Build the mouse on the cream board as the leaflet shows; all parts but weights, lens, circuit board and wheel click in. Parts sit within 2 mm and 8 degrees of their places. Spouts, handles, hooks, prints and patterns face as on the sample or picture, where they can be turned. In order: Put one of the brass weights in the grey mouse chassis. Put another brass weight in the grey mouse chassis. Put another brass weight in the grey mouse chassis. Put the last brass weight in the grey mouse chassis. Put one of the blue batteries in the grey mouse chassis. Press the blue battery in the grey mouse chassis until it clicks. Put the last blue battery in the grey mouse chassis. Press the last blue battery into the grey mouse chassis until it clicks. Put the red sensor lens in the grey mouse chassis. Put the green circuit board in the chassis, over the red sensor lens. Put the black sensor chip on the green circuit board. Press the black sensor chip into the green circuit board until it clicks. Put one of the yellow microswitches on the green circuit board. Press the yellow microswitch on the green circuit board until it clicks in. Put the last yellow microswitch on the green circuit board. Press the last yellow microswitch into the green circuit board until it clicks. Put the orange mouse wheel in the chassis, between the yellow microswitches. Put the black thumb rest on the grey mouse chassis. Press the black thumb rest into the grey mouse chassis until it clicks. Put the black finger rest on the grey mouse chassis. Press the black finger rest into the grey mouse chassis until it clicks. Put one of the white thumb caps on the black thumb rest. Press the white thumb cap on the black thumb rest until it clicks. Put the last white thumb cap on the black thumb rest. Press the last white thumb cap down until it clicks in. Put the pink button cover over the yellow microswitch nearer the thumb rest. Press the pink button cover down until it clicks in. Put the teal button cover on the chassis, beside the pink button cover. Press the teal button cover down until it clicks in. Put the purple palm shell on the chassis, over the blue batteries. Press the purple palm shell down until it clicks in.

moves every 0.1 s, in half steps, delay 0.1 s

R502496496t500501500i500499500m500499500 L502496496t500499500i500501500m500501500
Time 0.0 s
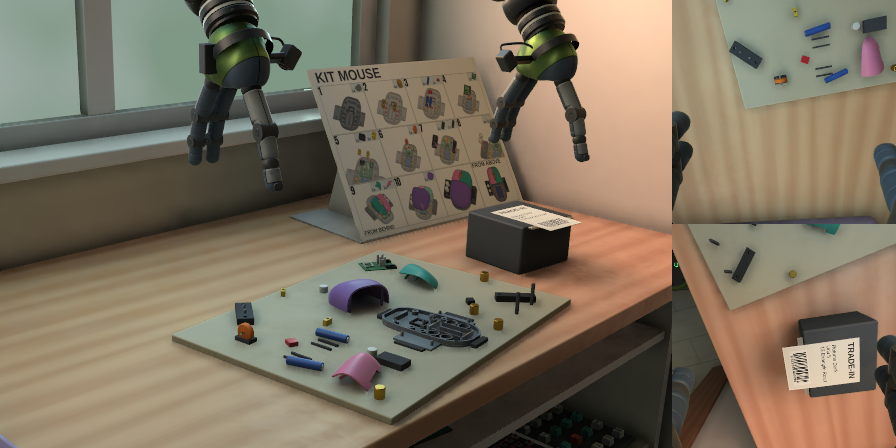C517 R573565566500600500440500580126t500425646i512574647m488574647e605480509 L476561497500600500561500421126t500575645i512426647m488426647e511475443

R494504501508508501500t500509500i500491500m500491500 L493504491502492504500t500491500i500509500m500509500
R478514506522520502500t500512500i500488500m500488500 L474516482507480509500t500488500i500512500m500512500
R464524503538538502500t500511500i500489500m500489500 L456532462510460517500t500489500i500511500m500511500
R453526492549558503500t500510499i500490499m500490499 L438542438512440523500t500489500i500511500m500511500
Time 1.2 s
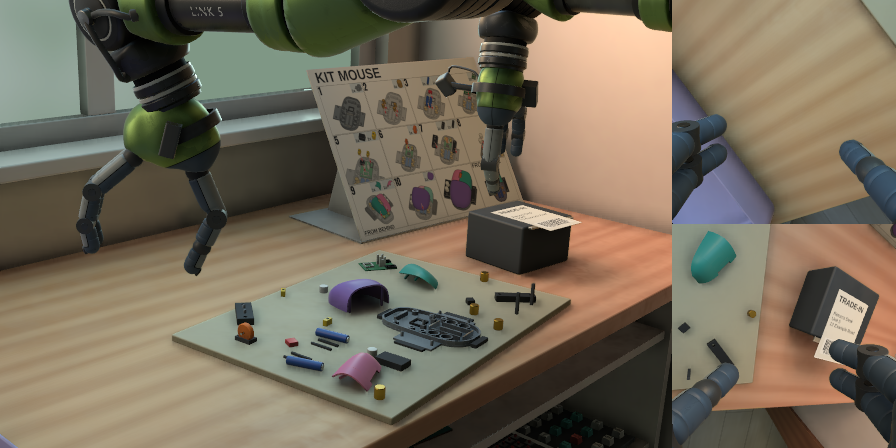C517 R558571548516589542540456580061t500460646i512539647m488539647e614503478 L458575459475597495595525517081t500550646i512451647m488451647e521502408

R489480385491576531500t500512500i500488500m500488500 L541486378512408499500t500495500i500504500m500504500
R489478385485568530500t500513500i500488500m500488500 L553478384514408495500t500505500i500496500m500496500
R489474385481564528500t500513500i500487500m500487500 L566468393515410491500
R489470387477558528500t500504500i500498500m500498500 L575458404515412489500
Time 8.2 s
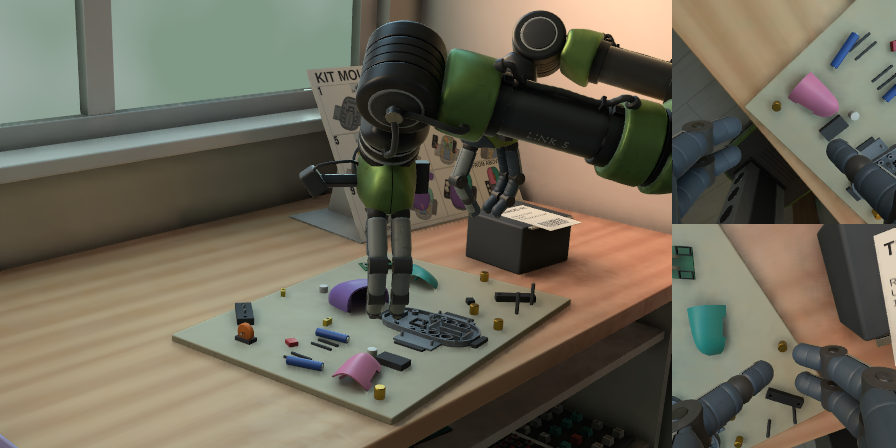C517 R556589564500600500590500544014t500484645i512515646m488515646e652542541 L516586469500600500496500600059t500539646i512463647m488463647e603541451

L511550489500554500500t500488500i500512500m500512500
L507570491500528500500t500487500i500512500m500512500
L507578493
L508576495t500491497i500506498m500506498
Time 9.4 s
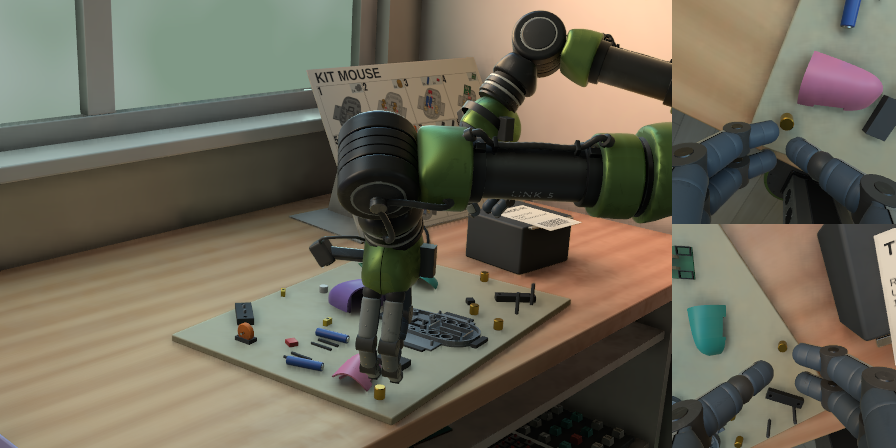C517 R556589564500600500590500544014t500484645i512515646m488515646e652542541 L519605466500600500532500595004t500510643i512488645m488488645e599542452

hold
L500498502
hold
hold
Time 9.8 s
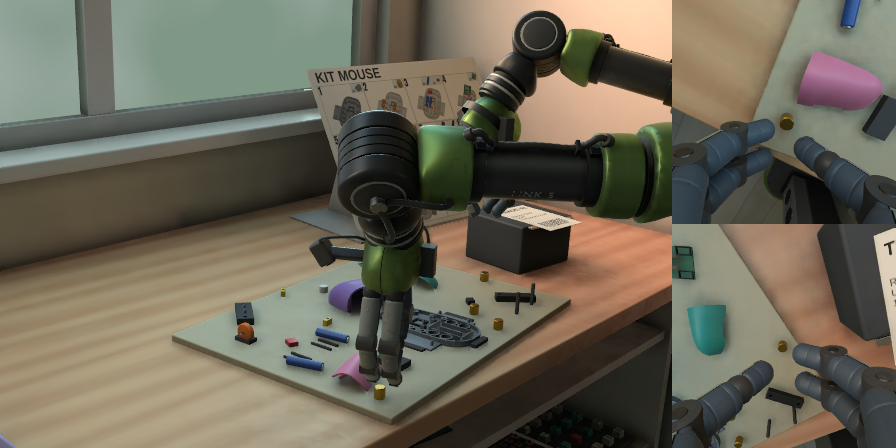C517 R556589564500600500590500544014t500484645i512515646m488515646e652542541 L519605466500600500532500595014t500516645i512485647m488485647e599542452

hold
L500514500498502500500
L500528502
L500532502
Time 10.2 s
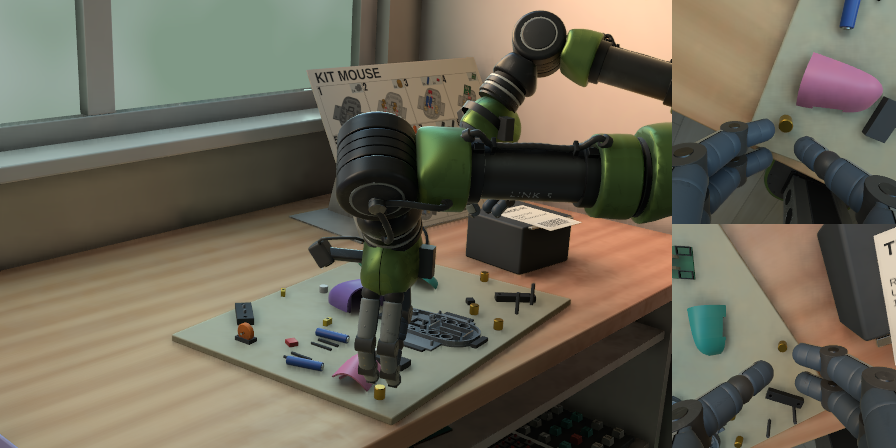C517 R556589564500600500590500544014t500484645i512515646m488515646e652542541 L518607466500600500532500595014t500516645i512485647m488485647e599542452

L500526502500500500500
L500514500
hold
hold
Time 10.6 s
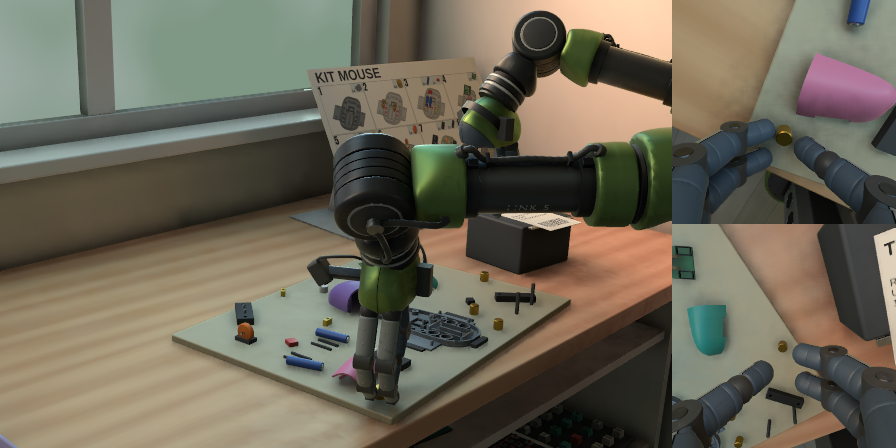C517 R556589564500600500590500544014t500484645i512515646m488515646e652542541 L518611467500600499533501595014t500516645i512485647m488485647e598542452

hold
Lt500495500i500506500m500506500
hold
Lt500495500
Lm500506500
Lt500500499i500501500m500506500
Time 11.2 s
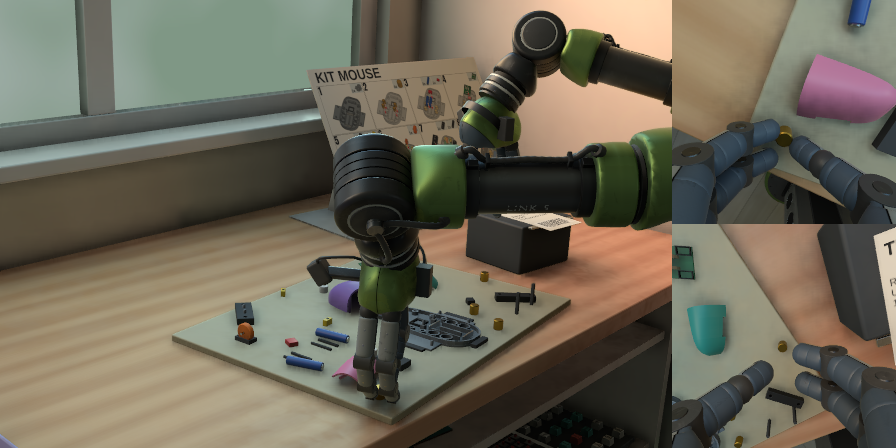C517 R556589564500600500590500544014t500484645i512515646m488515646e652542541 L518611467500600499533501595006t500512646i512488647m488490647e598542452

Lt500497499i500504499m500502499
Li500505498
Lt500496499m500500499
hold
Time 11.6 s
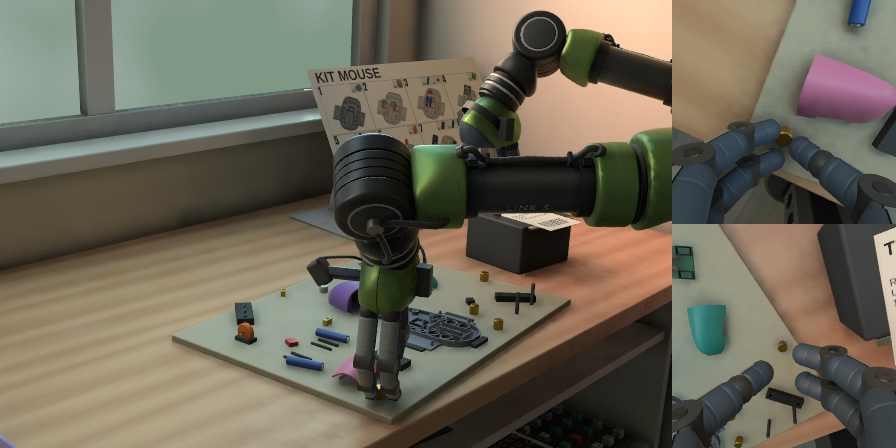C517 R556589564500600500590500544014t500484645i512515646m488515646e652542541 L518611467500600499533501595003t500512646i512489648m488494646e598542452

L502498500
L502490500
L504480502
L509464513500502500500
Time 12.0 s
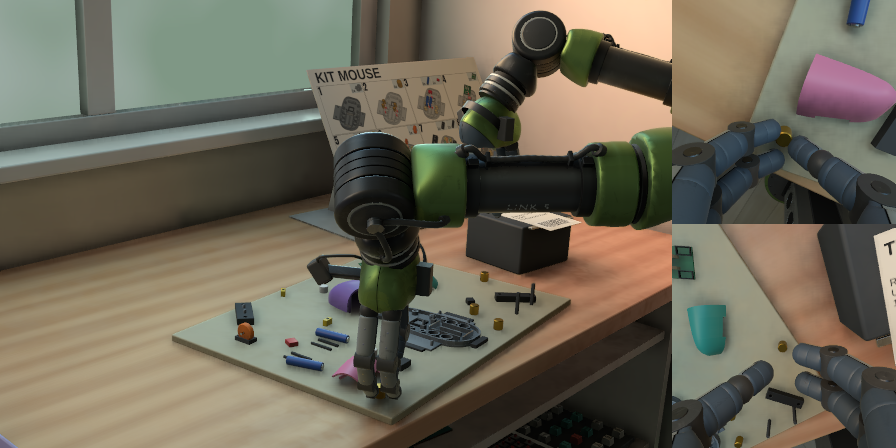C517 R556589564500600500590500544014t500484645i512515646m488515646e652542541 L518610467500600499533501595003t500512646i512489647m488494646e598542452

L519452532500504500500
L534460563500508500500
L551478592500510500500
L561494611502514500500
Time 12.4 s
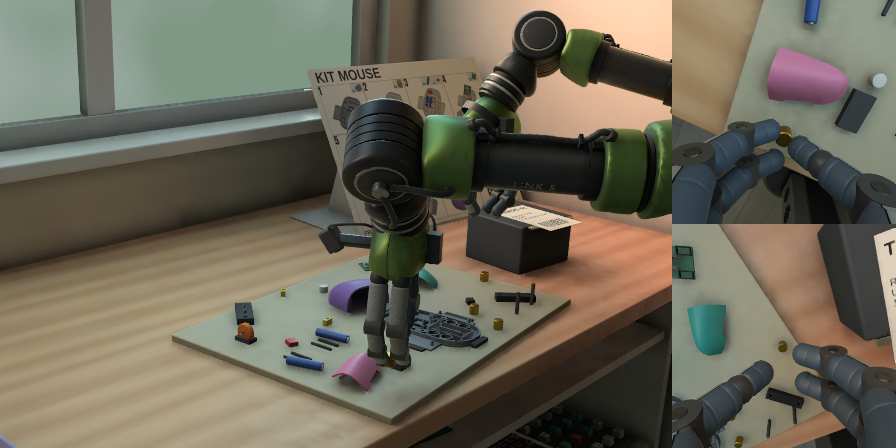C517 R556589564500600500590500544014t500484645i512515646m488515646e652542541 L522604474500600499535501594003t500512646i512489647m488494646e601542451

L563498617502514500500
L563500619502514500500
L563500617502514500500
L563502613502514500500
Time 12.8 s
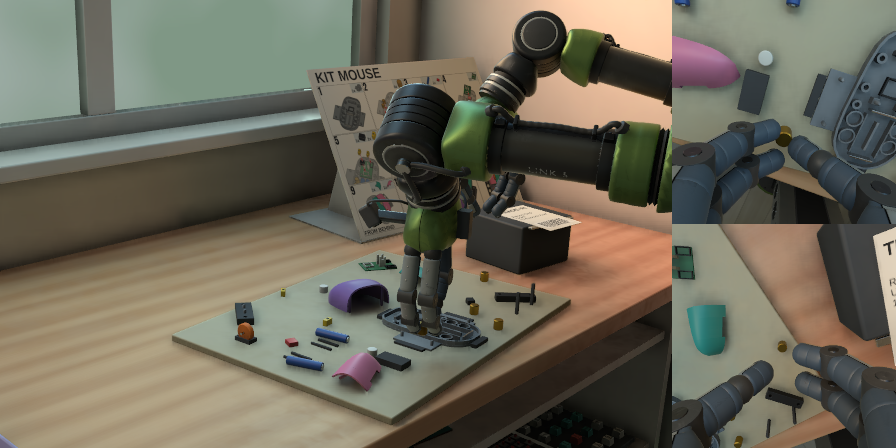C517 R556589564500600500590500544014t500484645i512515646m488515646e652542541 L532603494500600499543501590003t500512646i512489647m488494646e604541445

L558506603502512500500
L546518584502508500500
L534528563
L520524536
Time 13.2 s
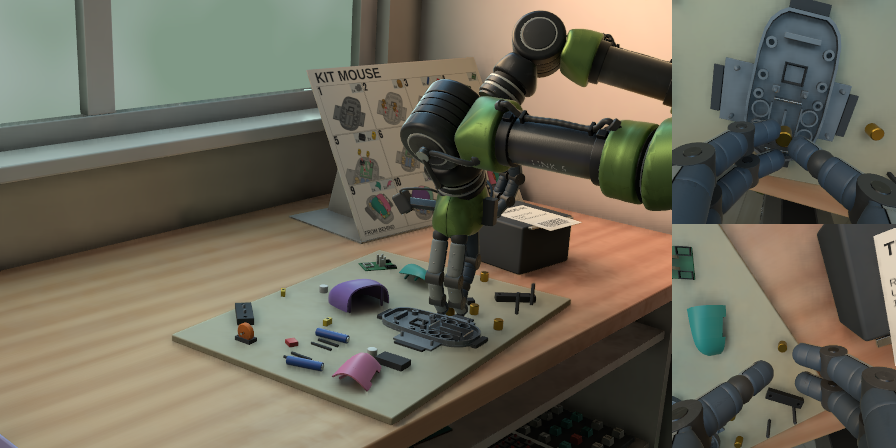C517 R556589564500600500590500544014t500484645i512515646m488515646e652542541 L541605511500600499549501587003t500512646i512489647m488494646e600541442

hold
hold
hold
hold
L498500500501500492500
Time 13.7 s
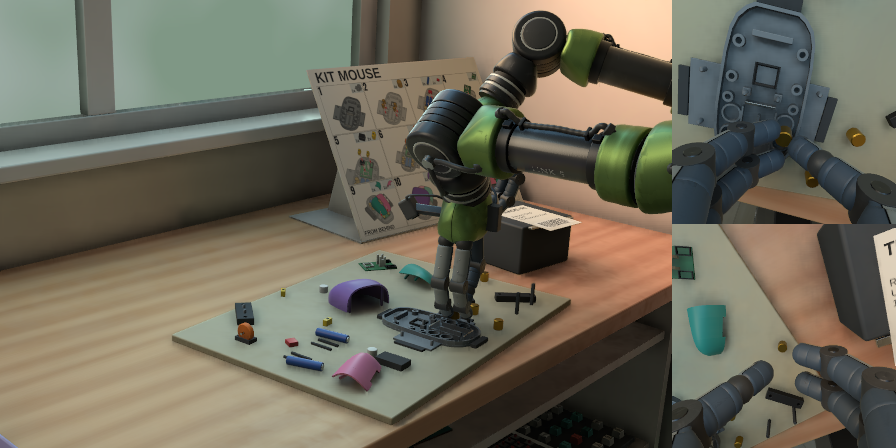C517 R556589564500600500590500544014t500484645i512515646m488515646e652542541 L543608515500600499549501587003t500512646i512489647m488494646e598541442

L494502503502500484500
L490504503502500478500
L490504503502500480500
L494504501501500486500
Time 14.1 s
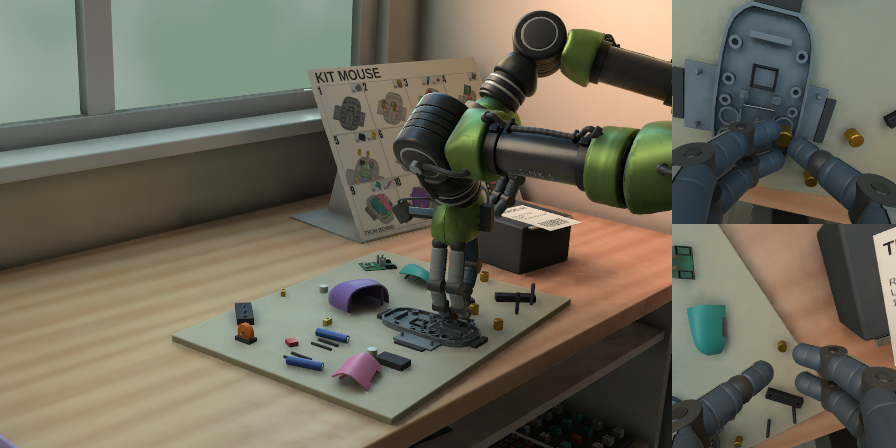C517 R556589564500600500590500544014t500484645i512515646m488515646e652542541 L542608515507600501549496587003t500512646i512489647m488494646e596542445

L500504500
L504506498499500506500
L504506500498500516500
L504504500498500516500
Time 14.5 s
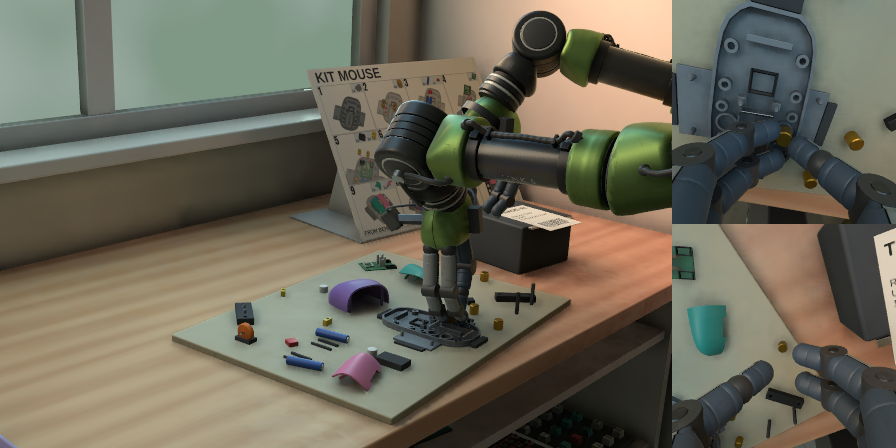C517 R556589564500600500590500544014t500484645i512515646m488515646e652542541 L541609515513599501549493587003t500512646i512489647m488494646e594542447

hold
hold
hold
Lt500498499i500503499
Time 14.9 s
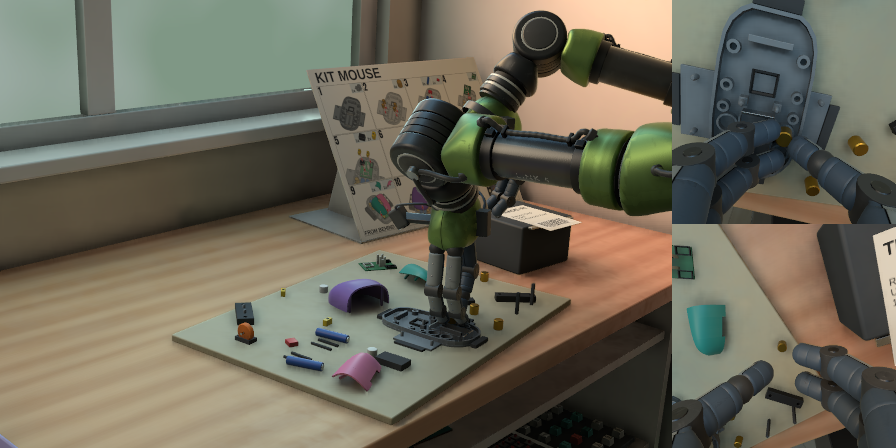C517 R556589564500600500590500544014t500484645i512515646m488515646e652542541 L542610515506600500549498587003t500511646i512489647m488494646e595542445

Lt500499500i500501500
Lt500501500i500499500m500499500
Lt500503500i500498500m500497500
Lt500504500i500497500m500496500
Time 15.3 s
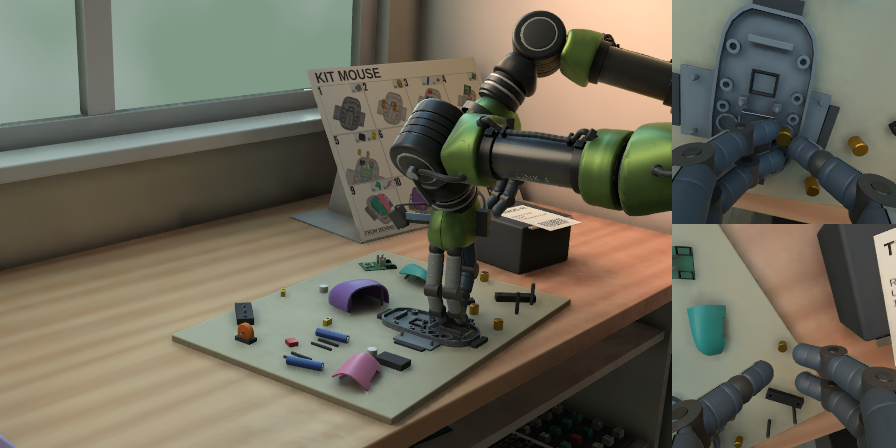C517 R556589564500600500590500544014t500484645i512515646m488515646e652542541 L542610515506600500549498587005t500512646i512488648m488494646e595542445

hold
Lt500501500m500495500
Li500500499
hold
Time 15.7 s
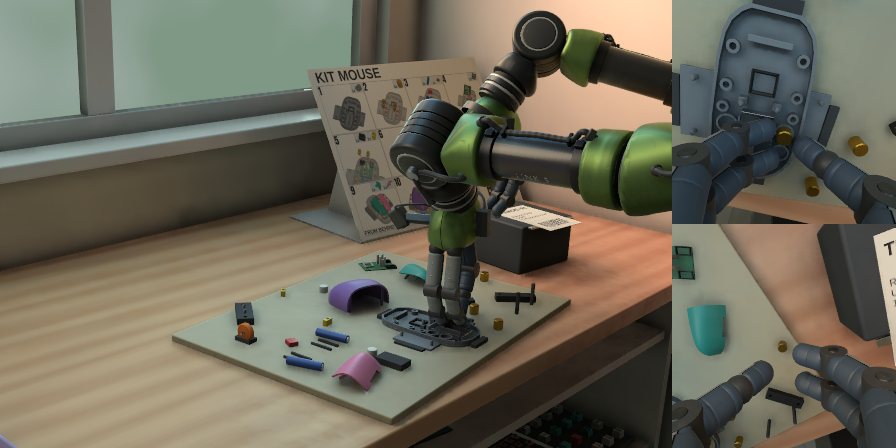C517 R556589564500600500590500544014t500484645i512515646m488515646e652542541 L542610515506600500549498587011t500515646i512485648m488489646e595542445

Lm500498501
hold
L502494500
L502488500
L502480498
L502476498
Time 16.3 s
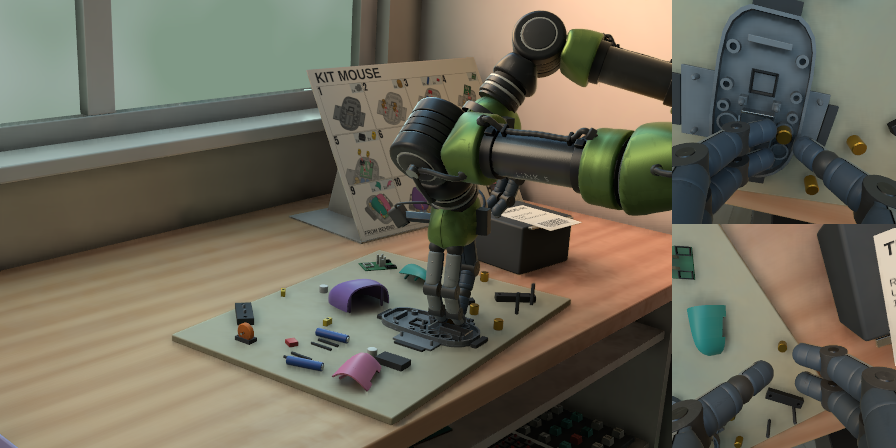C517 R556589564500600500590500544014t500484645i512515646m488515646e652542541 L542609515506600500549498587012t500515646i512486647m488486647e595542445

hold
L502490500
hold
hold
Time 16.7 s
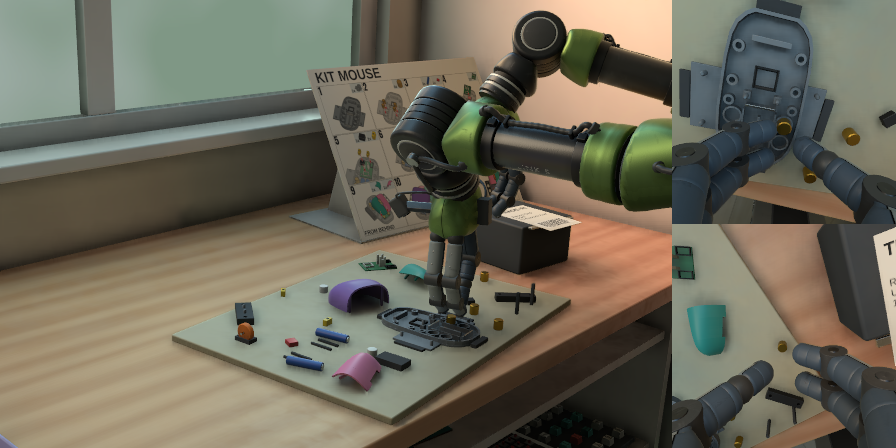C517 R556589564500600500590500544014t500484645i512515646m488515646e652542541 L542606515506600500549498587012t500515646i512486647m488486647e596542445

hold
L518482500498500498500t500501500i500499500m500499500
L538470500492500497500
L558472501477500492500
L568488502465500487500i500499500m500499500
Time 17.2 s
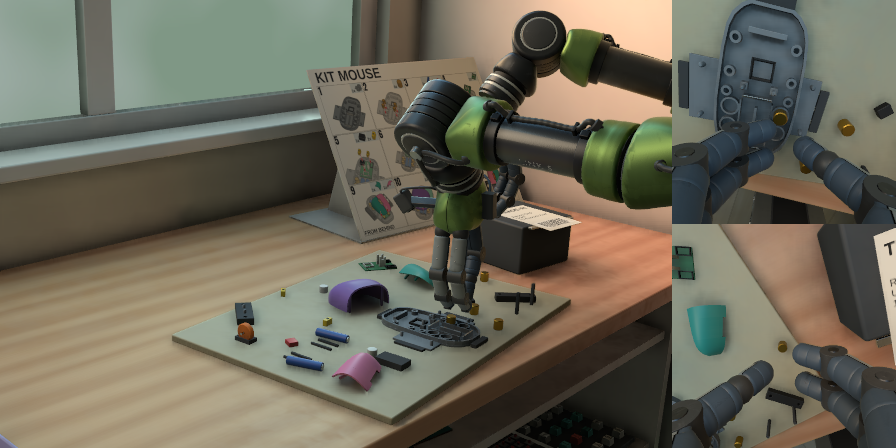C517 R556589564500600500590500544014t500484645i512515646m488515646e652542541 L544604515507600498549498587013t500516646i512486647m488486647e596542444

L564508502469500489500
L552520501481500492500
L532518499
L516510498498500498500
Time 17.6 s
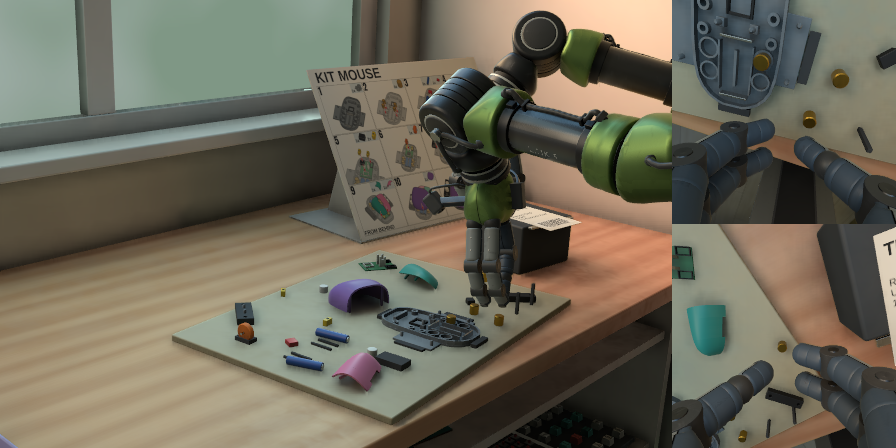C517 R556589564500600500590500544014t500484645i512515646m488515646e652542541 L555604515513597481549511586014t500516646i512485647m488485647e594542444

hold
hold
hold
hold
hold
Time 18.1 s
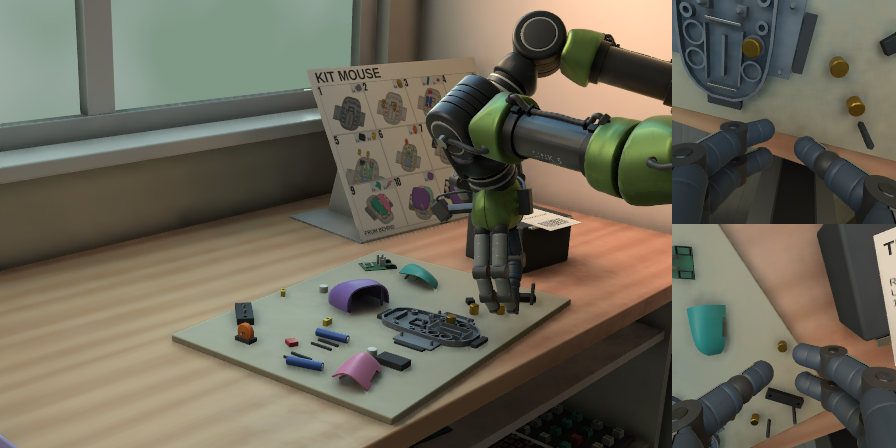C517 R556589564500600500590500544014t500484645i512515646m488515646e652542541 L557605515513597480549511586014t500516646i512485647m488485647e594542444

R504478478500498500500 L488478483
R506460455502490500500 L475458464
R506458439504464496500 L456446442502498502500
R506470437507436491500 L445448425504498504500
R505484441507412489500 L435466412509496507500
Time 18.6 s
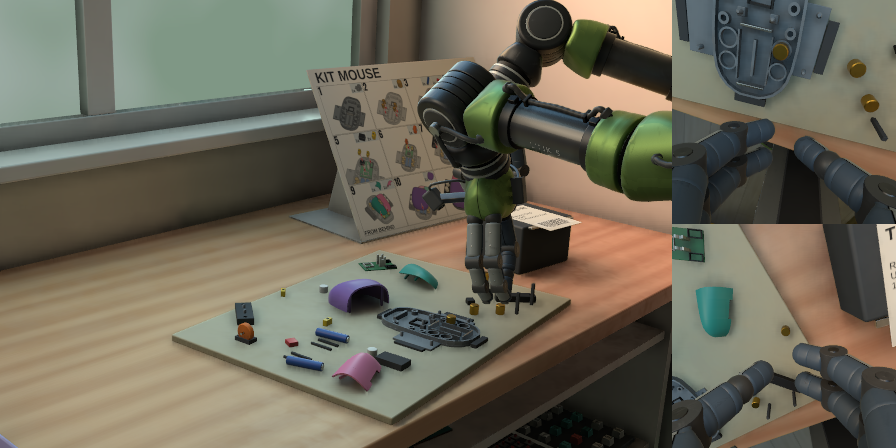C517 R557584557501600502584498554014t500484645i512515646m488515646e651542541 L552598509513597481549510587014t500516646i512485647m488485647e597542443

R503494443509402489500 L429482406513496511500
R505498445509398493500 L428494402515494513500
R507498447512398499500 L427498402515494513500
R509498447512398503500 L428500402513494513500
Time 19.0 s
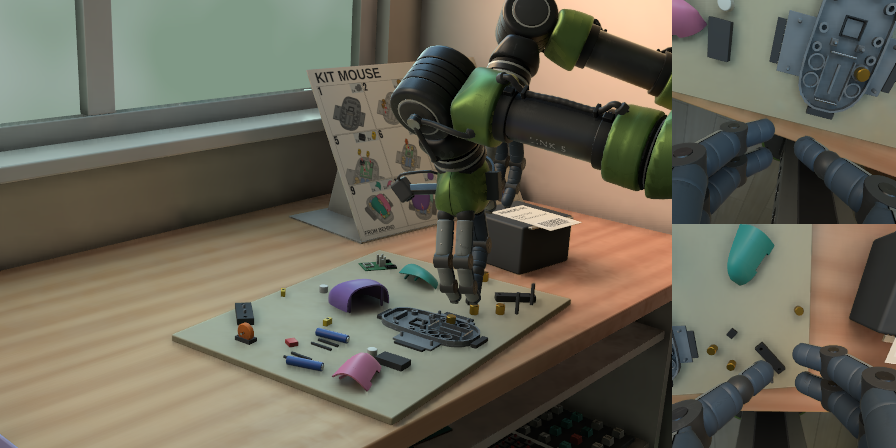C517 R557582549504600509546490588014t500484645i512515646m488515646e646542542 L541595495509599488546506588014t500516646i512485647m488485647e603541443

R509502447513402505500 L431500406513494513500
R507516449510416499500 L440500419511496511500
R506534453507436493500 L454500436509496509500
R502554462502464484500 L472500460
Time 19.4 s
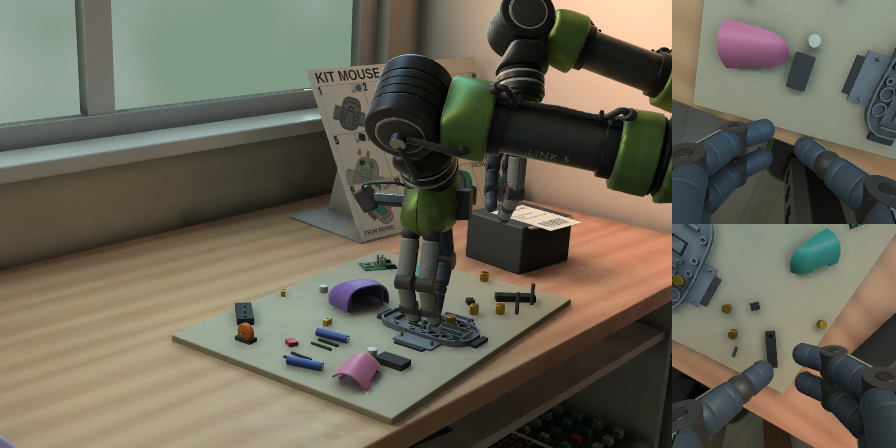C517 R558583540494598516490483598014t500484645i512515646m488515646e644542541 L529595479502600498543501591014t500516646i512485647m488485647e605541448

R501566466500484478500
R501572470497498470500
R501574470499502466500 L500498500500500500500
R504568474499504472500
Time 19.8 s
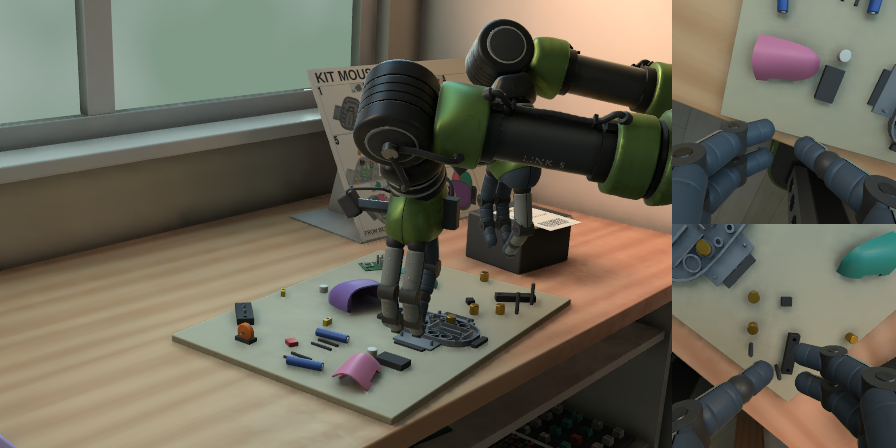C517 R559594533504598517472485595014t500484645i512515646m488515646e638541540 L525595474500600500542500591014t500516646i512485647m488485647e603541450

R504560476500502482500
R504540484
hold
R504504500498500500500
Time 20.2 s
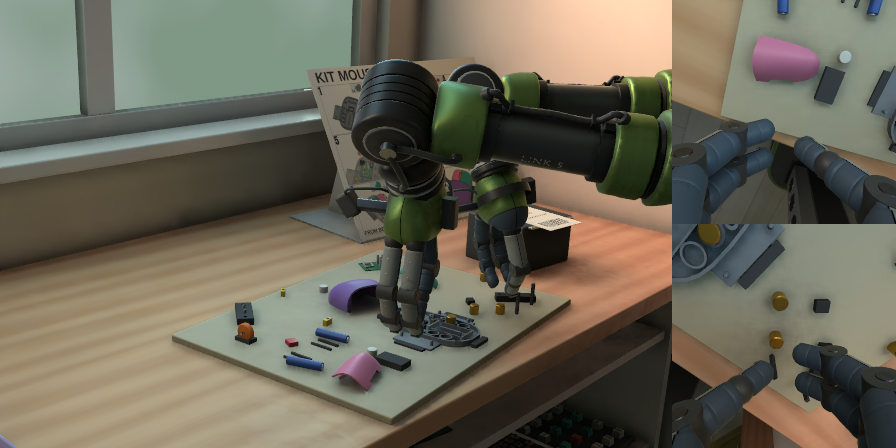C517 R559605529517597517471488595014t500484645i512515646m488515646e630539539 L525595474500600500542500591014t500516646i512485647m488485647e603541450

hold
hold
R502514500
R502526500
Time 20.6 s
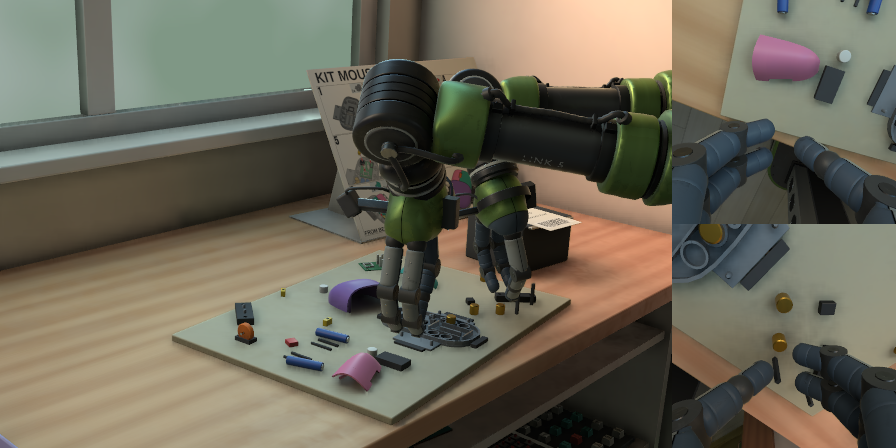C517 R559605529518597516471489595014t500484645i512515646m488515646e630539539 L525595474500600500542500591014t500516646i512485647m488485647e603541450

R502530500
R502522500
hold
hold
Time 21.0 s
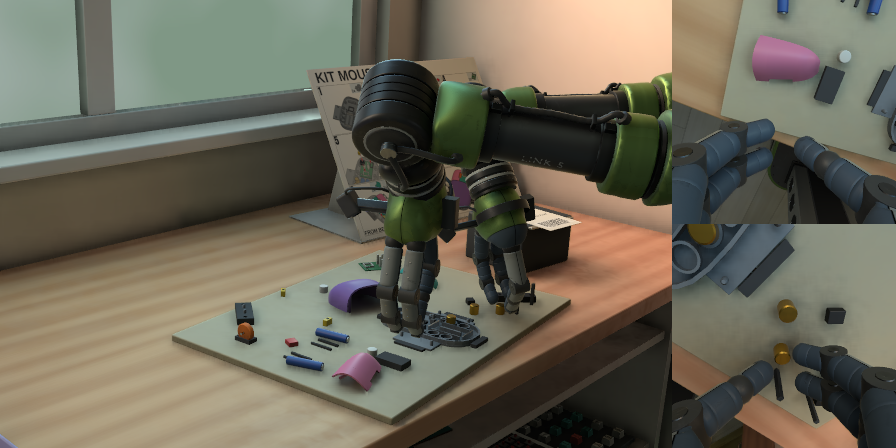C517 R559610529518597516471489595014t500484645i512515646m488515646e630539539 L525595474500600500542500591014t500516646i512485647m488485647e603541450

hold
R502500500
hold
Rt500504500i500496500m500496500
hold
Rt500504500i500495500m500495500
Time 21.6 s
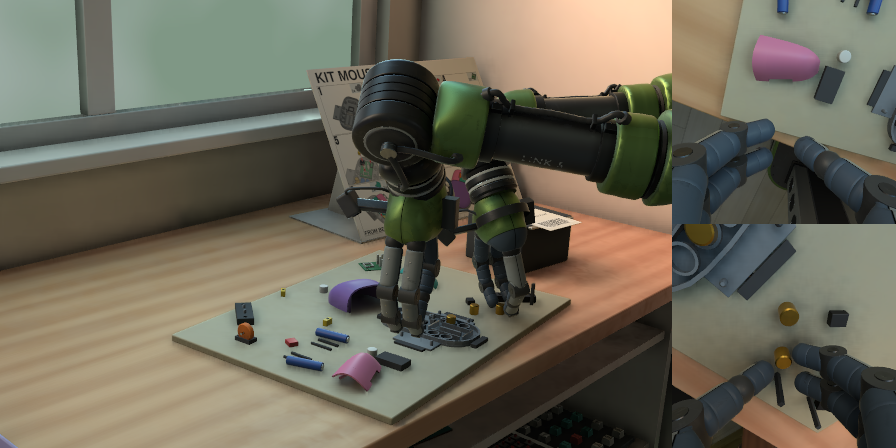C517 R559611529518597516471489595011t500485645i512514646m488514646e629539539 L525595474500600500542500591014t500516646i512485647m488485647e603541450

Rt500504500i500495500m500495500
Rt500499500i500501500m500495500
Rt500499500i500501500m500495500
Rt500501500i500498499m500498500
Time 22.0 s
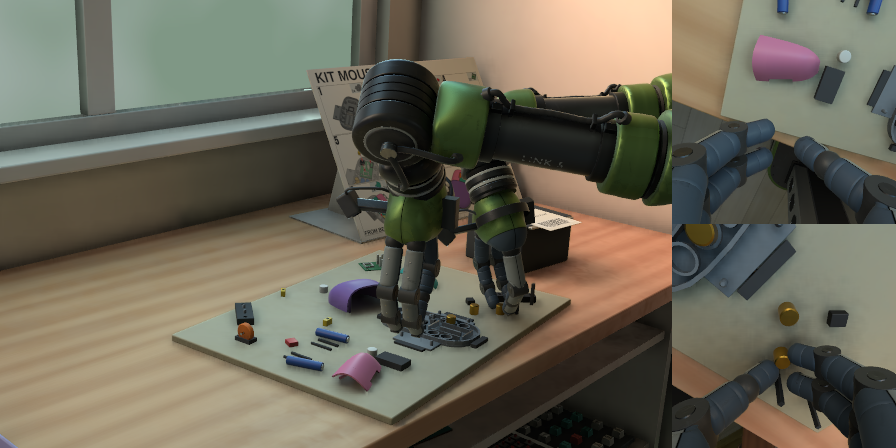C517 R559611529518597516471489595006t500487646i512512647m488508647e629539539 L525595474500600500542500591014t500516646i512485647m488485647e603541450

Rt500504499i500496499m500499499
hold
Ri500496499
hold
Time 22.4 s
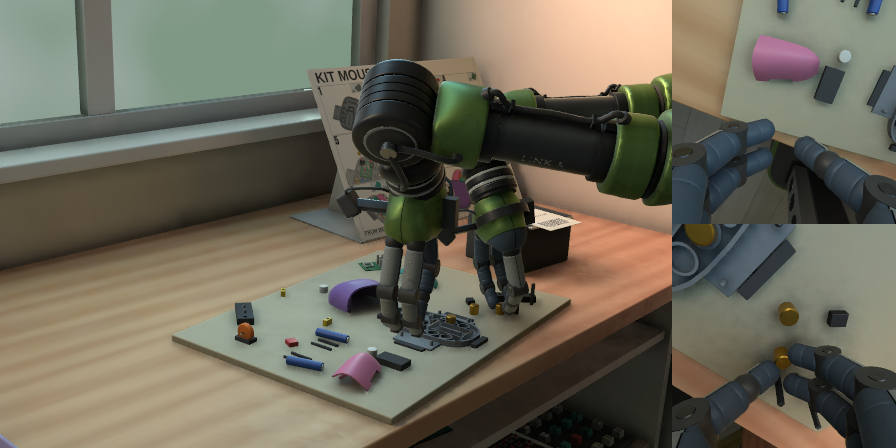C517 R559611529518597516471489595004t500488645i512511647m488506646e629539539 L525595474500600500542500591014t500516646i512485647m488485647e603541450

hold
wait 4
R502494500
R502484500
R498470496500506500500
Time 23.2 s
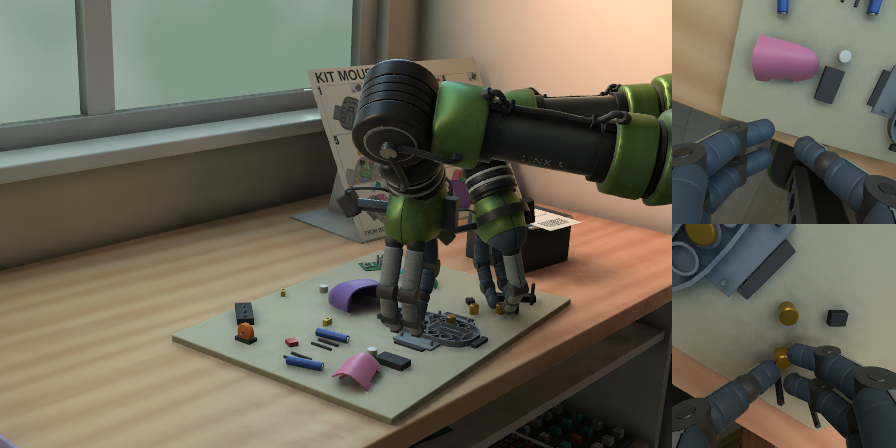C517 R559610529518597516471489595003t500488645i512511647m488506646e630539539 L525595474500600500542500591014t500516646i512485647m488485647e603541450

R491456489500518502500
R482456478498538504500
R471470465499562506500
R461488453497578506500
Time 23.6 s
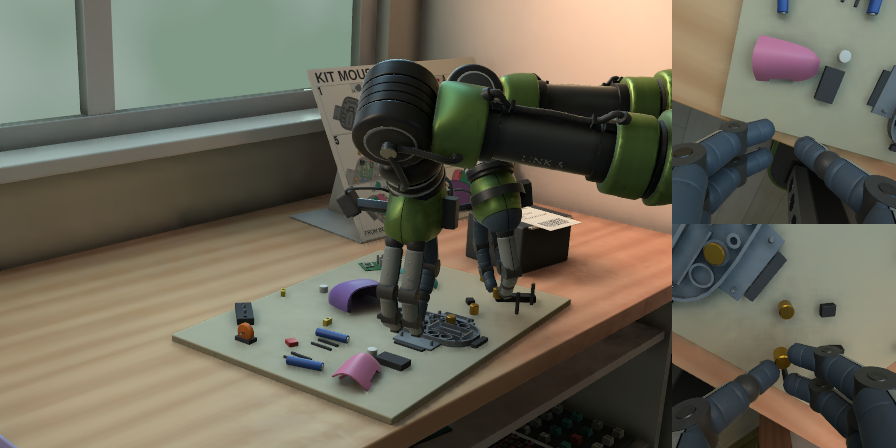C517 R557604526518597513485489598004t500488645i512511647m488506646e630539539 L525595474500600500542500591014t500516646i512485647m488485647e603541450

R457496448496588504500
R455498446496590502500
R455498446498590500500
R455500446498588498500
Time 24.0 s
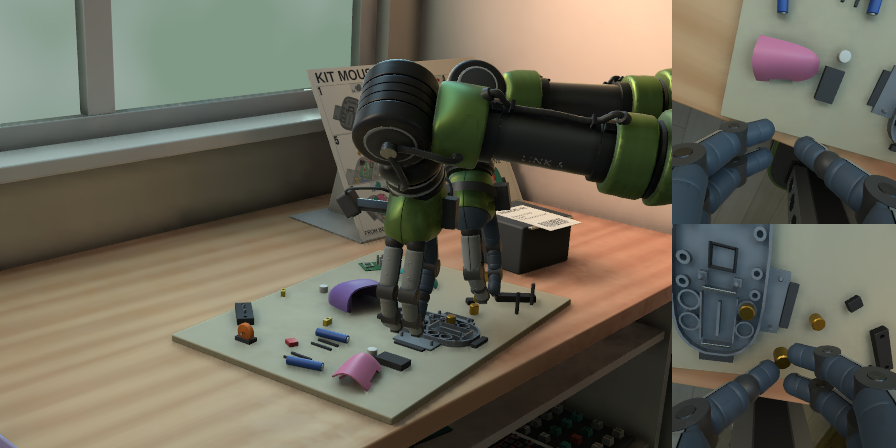C517 R549603517521598502537490592004t500488645i512511647m488506646e630539538 L525595474500600500542500591014t500516646i512485647m488485647e603541450

R455502444498586496500
R457510448498572496500
R461522451500548496500
R472526462500526498500
